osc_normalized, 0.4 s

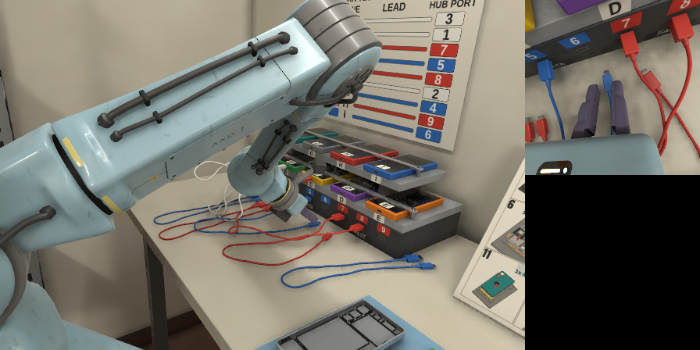R 640 -166 850, 57 -48 -67, -65 -76 0, 17. Base. Camera -95 -330 1213, 88 33 -34, 37 -93 3

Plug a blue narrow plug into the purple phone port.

[0.041, -0.033, -0.091, 0.002, 0.002, -0.005, 0.53, 0.000, 0.000, 0.000]
